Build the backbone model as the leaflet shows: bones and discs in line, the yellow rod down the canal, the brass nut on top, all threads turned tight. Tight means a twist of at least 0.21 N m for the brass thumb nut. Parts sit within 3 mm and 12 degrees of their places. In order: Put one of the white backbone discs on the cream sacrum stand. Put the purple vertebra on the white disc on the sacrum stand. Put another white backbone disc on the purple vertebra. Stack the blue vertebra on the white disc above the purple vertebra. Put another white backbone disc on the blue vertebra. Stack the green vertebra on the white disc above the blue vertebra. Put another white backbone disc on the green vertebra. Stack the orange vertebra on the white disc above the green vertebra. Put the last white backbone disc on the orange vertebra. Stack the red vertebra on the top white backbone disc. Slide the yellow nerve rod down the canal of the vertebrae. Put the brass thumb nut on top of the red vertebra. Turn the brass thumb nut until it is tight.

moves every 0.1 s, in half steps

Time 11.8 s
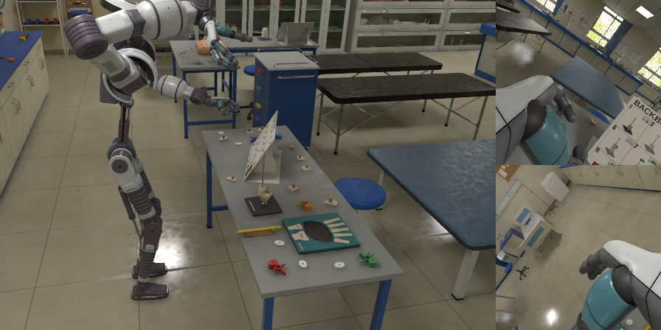C528 R497599660591535478463542417119t521486652i530630654m506630655e368585634 L487754903560544433425501434025t524474634i525412635m508445593e324705940

L441564572509478511500m500500501
L443562571511480512500
R500500500 L443560571511480512500i500499500
L443562571511480512500
L441562570510480515500
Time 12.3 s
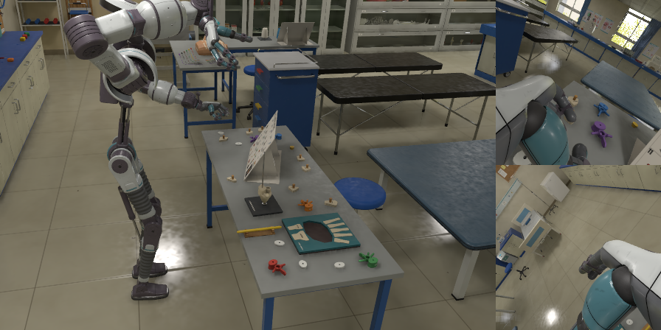C528 R497599660591535478463542417119t521486652i530630654m506630655e368585634 L470771924566555449439501421024t524473634i525411635m508445593e309710931

L444560567512482516500e472506480
L449558563510482518500
L458554555509484516500
L467554545507486515500
L481552533508488512500
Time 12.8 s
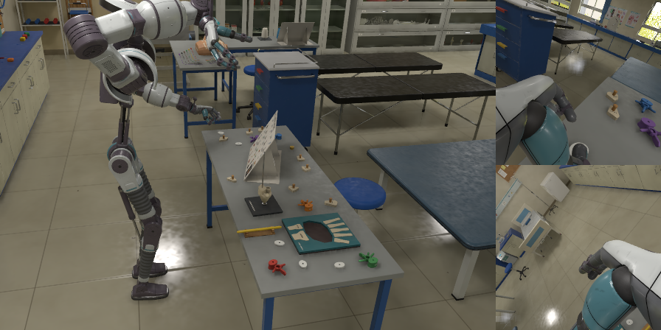C528 R497599660591535478463542417119t521486652i530630654m506630655e368585634 L458786939564567463450500413024t524473634i525411635m508445593e303712926

L496546520505492509500
L508536506
L511524498
L507512496
hold
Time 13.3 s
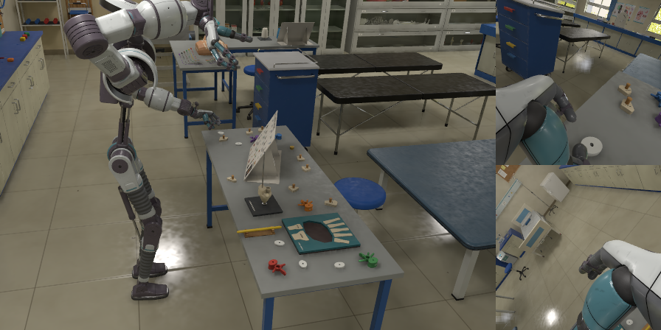C528 R497599660591535478463542417119t521486652i530630654m506630655e368585634 L459795941562571467453500412024t524473634i525411635m508445593e306717924

hold
L500500500
L502502499
L509510495
L516520488
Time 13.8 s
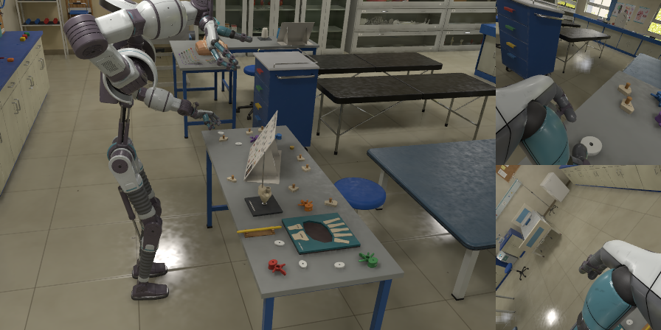C528 R497599660591535478463542417119t521486652i530630654m506630655e368585634 L459795941562571467453500412024t524473634i525411635m508445593e306718923

L522528483501500502500
L524530482e524530487
L524524485e523526490
L522520486e519522491
L516516488
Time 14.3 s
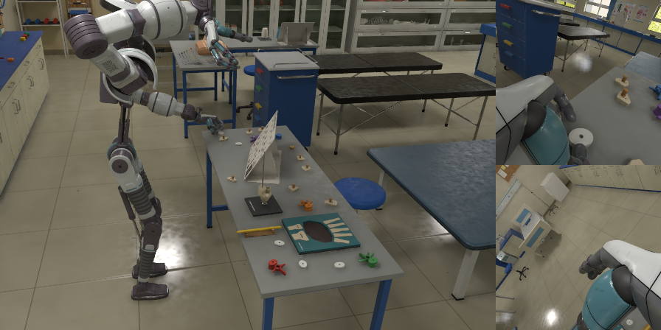C528 R497599660591535478463542417119t521486652i530630654m506630655e368585634 L465802937562571467453500412024t524473634i525411635m508445593e311725920

L513510491
L509504495
hold
L500500500
hold
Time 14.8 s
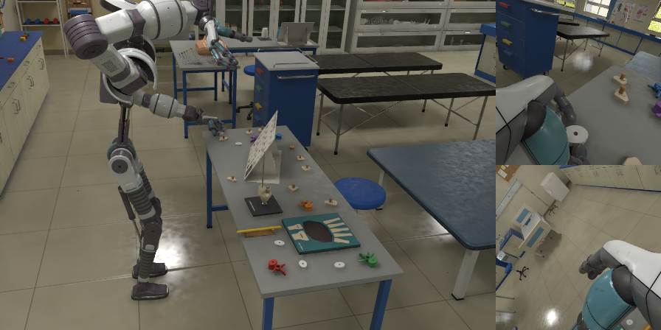C528 R497599660591535478463542417119t521486652i530630654m506630655e368585634 L467803936562571467453500412024t524473634i525411635m508445593e313727919

hold
hold
L500502500
hold
L500504500
hold
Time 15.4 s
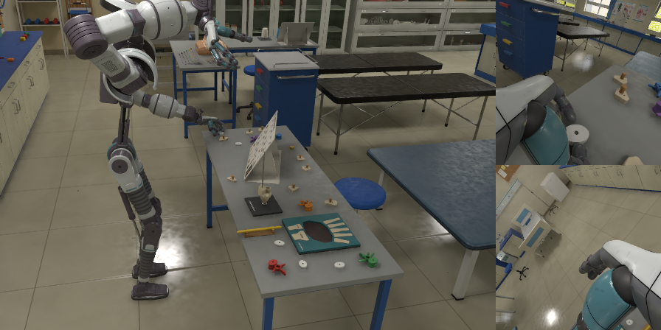C528 R497599660591535478463542417119t521486652i530630654m506630655e368585634 L467804936562571467453500412024t524473634i525411635m508445593e313727919

hold
L500502500
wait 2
Lt500498500i500501500
Lt500495500i500505500
hold
Li501505500
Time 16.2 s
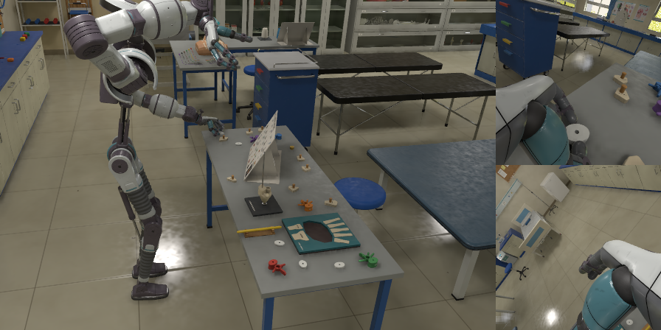C528 R497599660591535478463542417119t521486652i530630654m506630655e368585634 L467804936562571467453500412018t524469633i525415635m508445593e313728919

Li501505500
Lt500499500i501505500
Lt500502500i499500500
Lt500500499i500501499m500500499
L500502500t500497498i500503498m501501496
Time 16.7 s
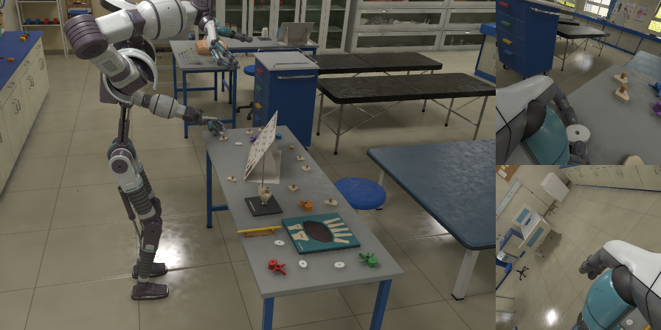C528 R497599660591535478463542417119t521486652i530630654m506630655e368585634 L467804936562571467453500412017t525469633i526418635m508445593e313728919

Lt500498499
L500502500t500498500m500500496
Lt500498500i501504500m500500496
Lt500497499i501504499m500500496
L502504499t500496499i501505499m500500496
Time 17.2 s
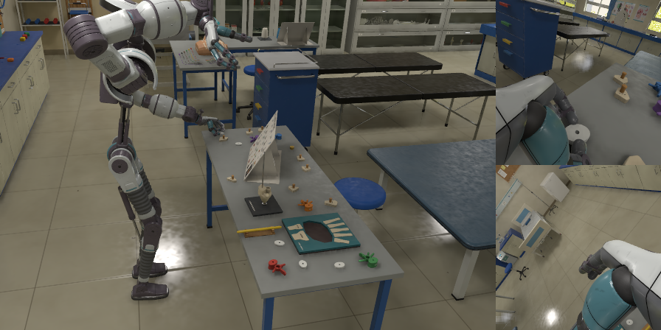C528 R497599660591535478463542417119t521486652i530630654m506630655e368585634 L467804936562571467453500412014t525467633i526419635m509446586e313728919

Li501506498m500500496
Lt500496499m500500496
L500502500t500495499i501507498m500500496
hold
Lm500499498
Lm500498498
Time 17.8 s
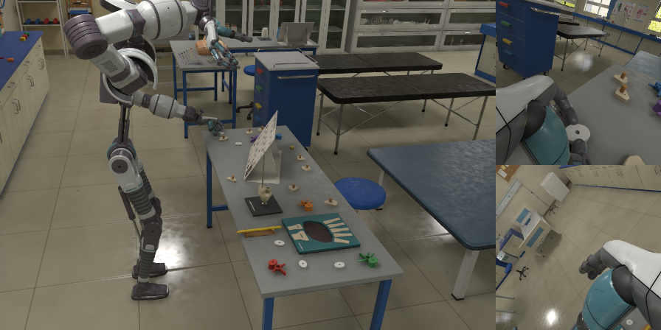C528 R497599660591535478463542417119t521486652i530630654m506630655e368585634 L467804936562571467453500412014t525466633i526419635m509446580e313728919

L500494497
L501478492
L504460478500502500500t499496498i500505498
L506448455500506500500t499498499i500503499
L507448432497512500500t500499499m500501501
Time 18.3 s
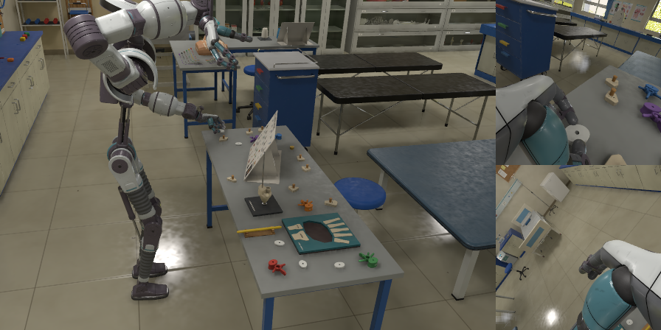C528 R497599660591535478463542417119t521486652i530630654m506630655e368585634 L467796930561571466451500413015t524466633i526419635m509444578e312726920

L512450413496520501500m500501502e504458539
L518454402493526501500i501504498e520448554
L521458397491528502500t500497499i501505498m500499500e531446557
L521462394491528502500e540454552
L526458393493526504500t500496498i501506497m500500499
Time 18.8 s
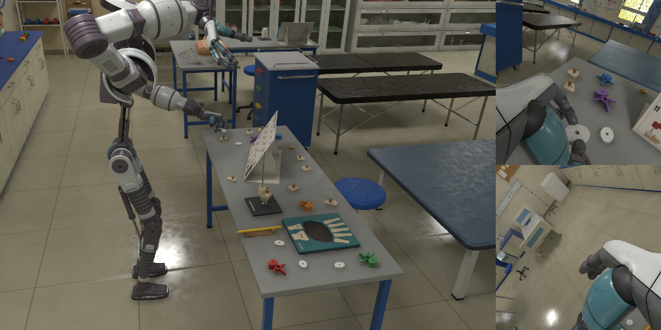C528 R497599660591535478463542417119t521486652i530630654m506630655e368585634 L471786907553570452436495423015t525467633i526419635m509444580e316716930

L525462391493526504500t500495498
L527458391491524505500
L529458393492520507500m500500499
L529458393492518507500
L529458393494516505500e563512509
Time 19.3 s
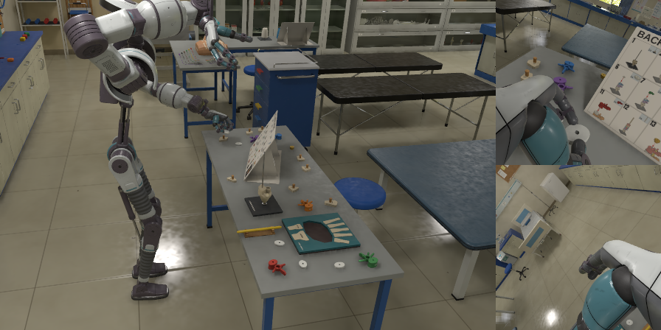C528 R497599660591535477463542417119t521486652i530630654m506630655e368585634 L478775877539569438423487437014t525466633i526419635m509444578e329715936

L530456394494516505500e567520500
L533454395495514507500e569534491
L531454393495512507500e569546479
L531456393497510508500e571552472
L533454395497508505500e578554464
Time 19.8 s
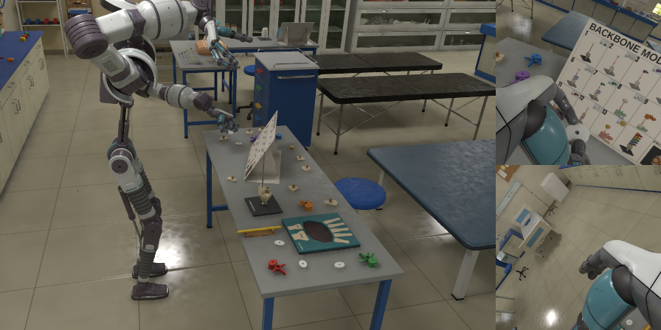C528 R497599660591535477463542417119t521486652i530630654m506630655e368585634 L485764850529568433418481446014t524466633i526419635m509444578e346724932

L534452396497508505500e582554457
L530456394500508506500e586556449
L533452395500508506500e592554444
L533454395501506504500t501497498i501505498e595550438
L533454395501506502500t501496498i501506498e598546433
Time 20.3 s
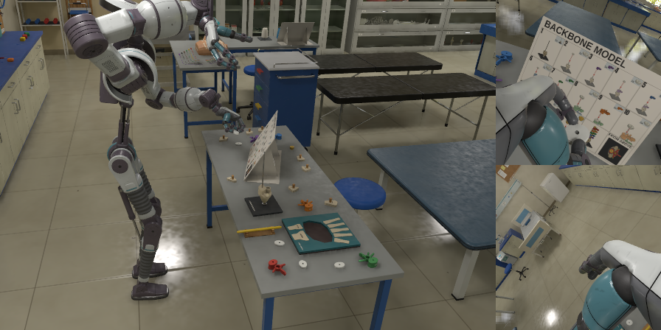C528 R497599660591535477463542417119t521486652i530630654m506630655e368585634 L493753824522569431416477450014t525466633i526419635m509444578e368738919

L534452393501506502500e599542427
L533454395503506500500e599536425
L533454395503506500500e599528422
L531454393503506497500t500497499e598522420
L533454392503506497500i500505498e595516417
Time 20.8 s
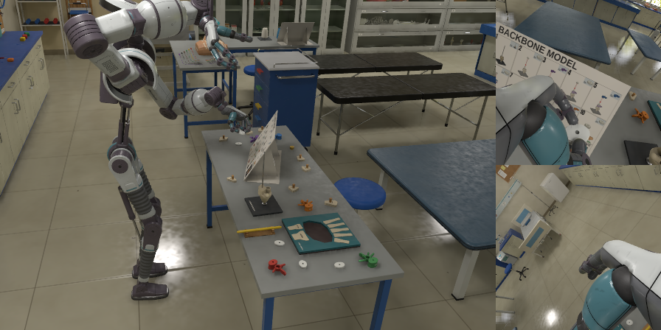C528 R497599660591535477463542417119t521486652i530630654m506630655e368585634 L501741797519570431414479454014t525466633i526419635m509444578e392746900

L531456393505506496500t499500500i500503499e591510416
L531456393505506493500m500500501e588504415
L530460392505508493500m500500502e582500415
L531462393505508493500t500499499e578494413
L533460392505508490500t500498499m500500502e574488414
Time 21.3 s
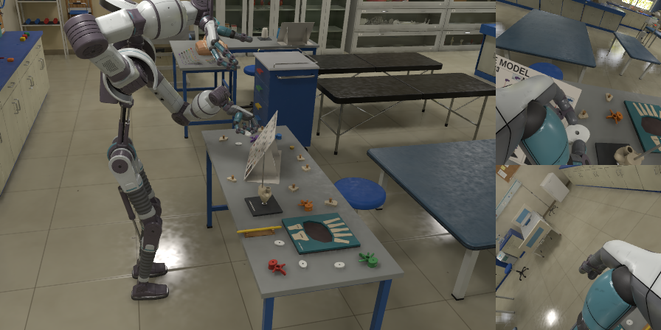C528 R497599660591535477463542417119t521486652i530630654m506630655e368585634 L509730770519572433410485459015t525467634i526419635m509444580e414747879

L532464390504508489500m500500501e568486417
L529470390504508489500t500497498i500504498m500500499e562486416
L529472390504508489500t501496498i501505498e557484419
L527476397504508489500i501506498e548482424
L524484405504506489500t500495498m500500499e539482432
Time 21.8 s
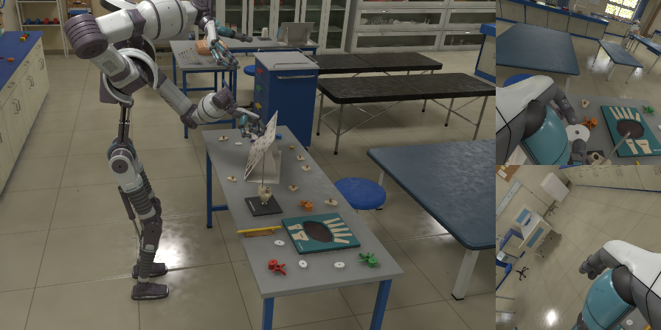C528 R497599660591535477463542417119t521486652i530630654m506630655e368585634 L516723743520573435406495465014t525466633i526419635m509444579e430742858

L521492418502504490500e528486441
L519498430t500494498i501508497e521490448
L515504444500502497500
L511508458
L508510472i501507498
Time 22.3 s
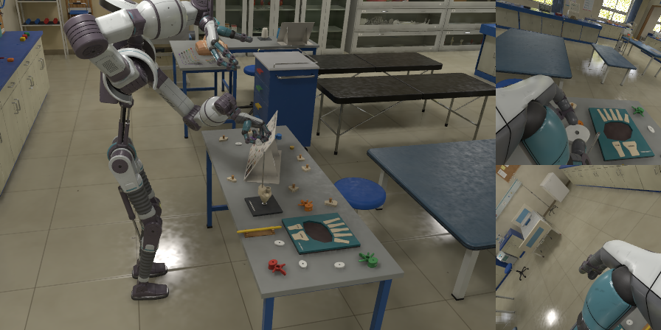C528 R497599660591535478463542417119t521486652i530630654m506630655e368585634 L520723729521573435406499467014t525466633i526419635m509444579e435739845

L504506486t500497499i501505499
Lt500498499i501504499
Lm500500501
Lm500500502
L502500499
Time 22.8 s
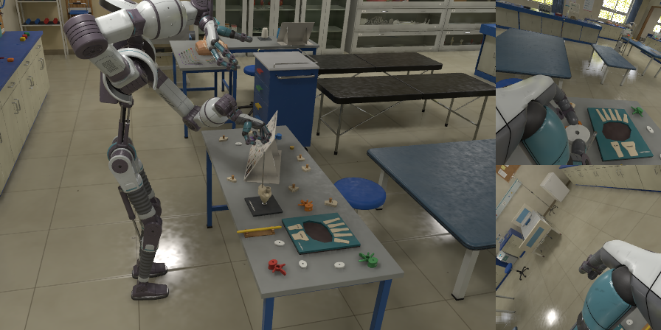C528 R497599660591535478463542417119t521486652i530630654m506630655e368585634 L521724727522573435406499467014t525466633i526419636m509444580e435740844

L506500489
L514500477e522480494
L519500467500498500500e538464498
L524500466500496500500i500505498m500501501e548454500
L522506467e539462496
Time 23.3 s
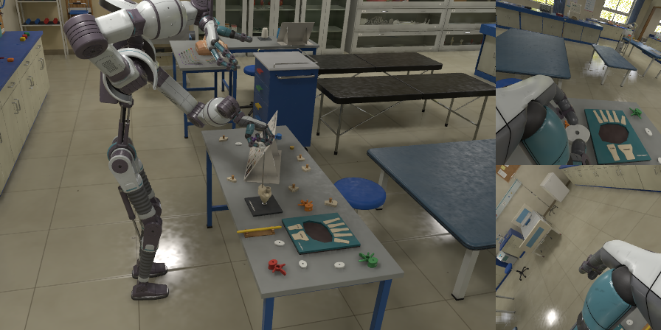C528 R497599660591535478463542417119t521486652i530630654m506630655e368585634 L525724720523573435406499466014t525466633i526419636m509445581e442734842

L519506473498498501500e529470493
L511508480498498501500t500497499i501506498m500499499e520478496
L506510489500496500500i501505498m500499498e517482501
L503510495t500498499i501504498e510490502
Lm500501500
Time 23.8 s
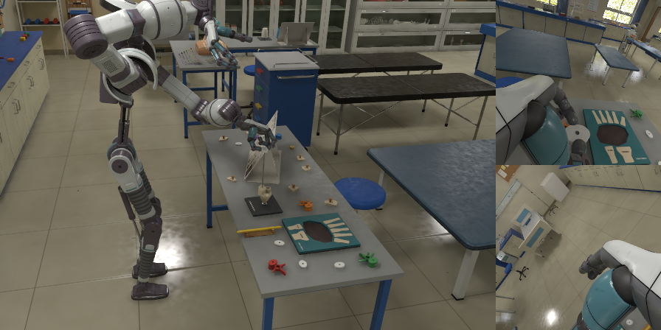C528 R497599660591535478463542417119t521486652i530630654m506630655e368585634 L527726717524573436407498464014t525466633i526419635m509444580e447728842

hold
Lm500500501
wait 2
L500504500498502501500e508490512
L498508501e513482518
L500510500500502503500i500505498m500500501e514480519
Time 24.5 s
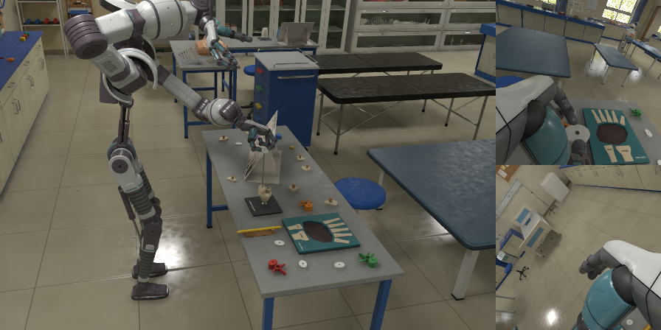C528 R497599660591535478463542417119t521486652i530630654m506630655e368585634 L527727717523572435407498464014t525466633i526419635m509445581e448727844

L499510498e512486514
L500510500e505492509
L498508501500502500500e500500506
L500504500e498500501
hold
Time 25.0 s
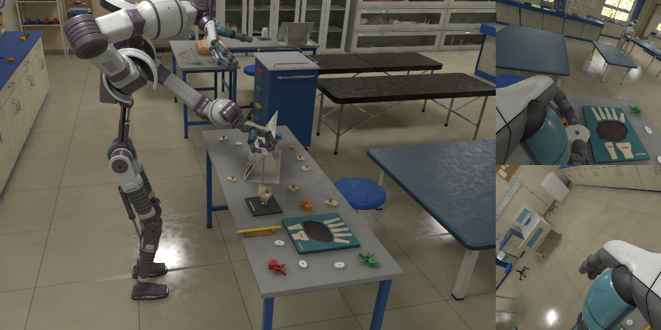C528 R497599660591535478463542417119t521486652i530630654m506630655e368585634 L527729717522573435406497466014t525466633i526419635m509445582e449725846

L500500500
hold
hold
L500510500
L500520500
L500534500
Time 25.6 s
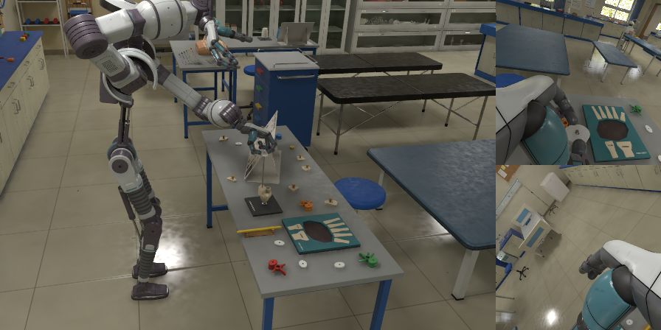C528 R497599660591535478463542417119t521486652i530630654m506630655e368585634 L527732717521573435406497466014t525466633i526419635m509445582e449726846

L500538500500498500500
L500546500e489514502
L500548500
L501550502
L500550500
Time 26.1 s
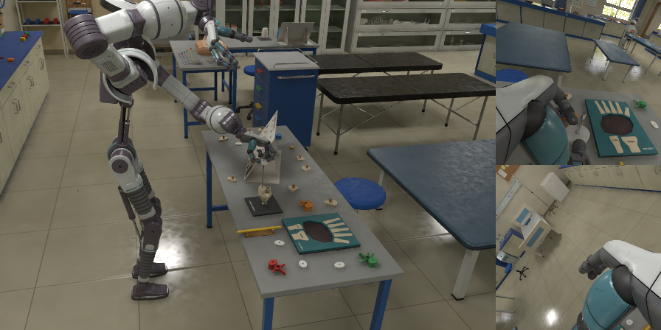C528 R497599660591535478463542417119t521486652i530630654m506630655e368585634 L527742717522573435406497465014t525466633i526419635m509445582e445730846

L500550500e486516502
L500550500e487514503
L500550500e486514502
L500550500e484516500
L500548500e486516499
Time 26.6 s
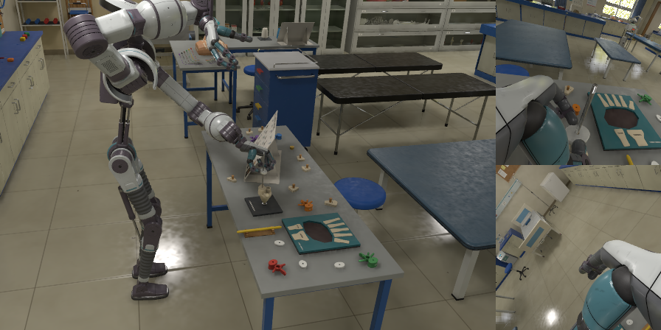C528 R497599660591535478463542417119t521486652i530630654m506630655e368585634 L527756717522573435406497465014t525466633i526419635m509445582e442734846

L500550500e486516499
L500550500e485514498
L500548500e485514498
L500546500e486514496
L500548500e486514496
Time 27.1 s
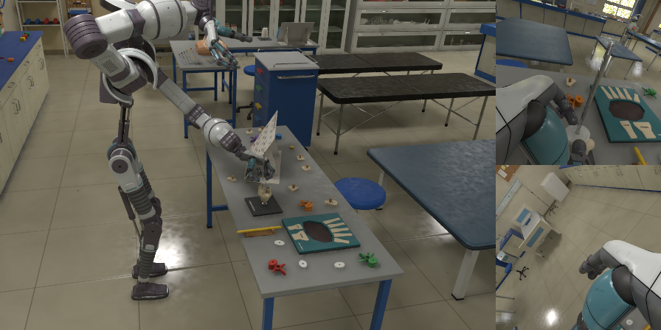C528 R497599660591535478463542417119t521486652i530630654m506630655e368585634 L527768717522573435406497465014t525467633i526419635m509445582e438737846

L502542499i501504499e488510495
L501534502e489508496
L500526500e492508497
L500522500e495506497
L502512499
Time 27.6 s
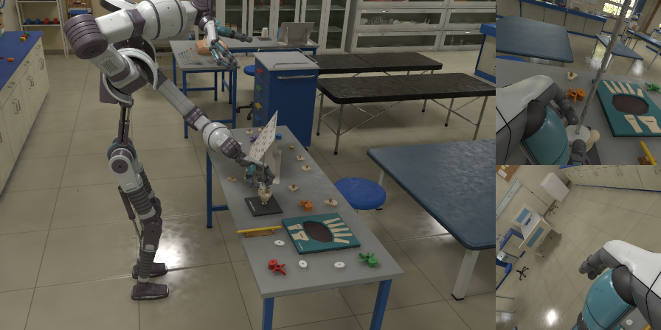C528 R497599660591535478463542417119t521486652i530630654m506630655e368585634 L527775716522573435406497465014t525467633i526419635m509445582e436739845

hold
hold
L500502500m500500499
Lt500499500i500502500m500500499
Lt500501500i500499500m500500501
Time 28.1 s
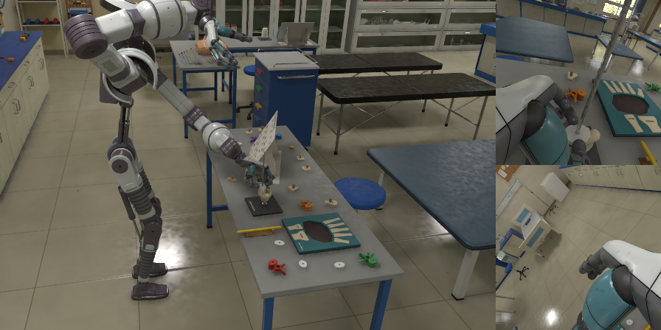C528 R497599660591535478463542417119t521486652i530630654m506630655e368585634 L527776717522573435406497465016t525467634i526418636m509445582e435740845

Lm500500501
Lt500501500
Lt500501500i500499500
Lt500503500i500497500
Lt500505500i499495500
Li499497500
Lt500501500i499498500m500501505
Lt500498500m500500507
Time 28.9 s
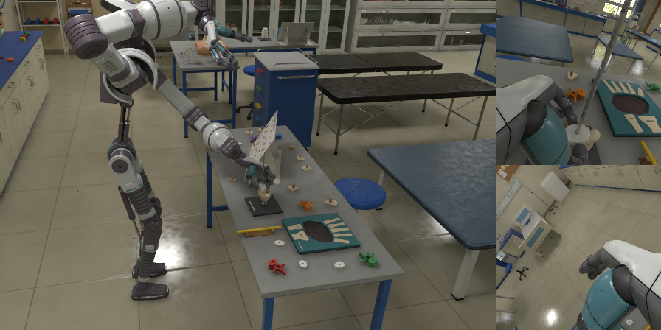C528 R497599660591535478463542417119t521486652i530630654m506630655e368585634 L527776716522573435406497465023t524473634i525414636m509445583e435740845

Lm500500507
Lm500500506
hold
hold
L495484512t500503500i500497500m500500501
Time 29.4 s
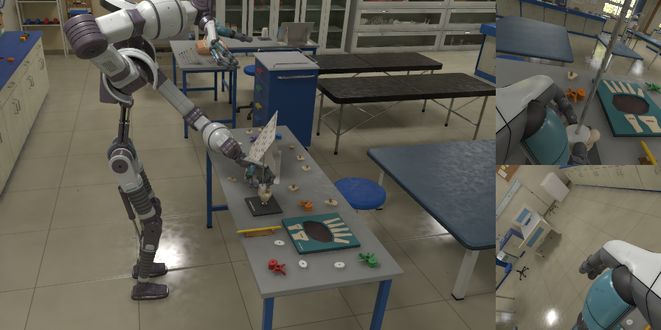C528 R497599660591535478463542417119t521486652i530630654m506630655e368585634 L527776716522573435406497465021t524471634i525413636m509445592e435740845

L490468525t499506501i499493501
L484448540t497508505i498492505
L481440551t498506505e506488559
L476428564503504503500e512476575
L475424575505508506500t501501501e517464583
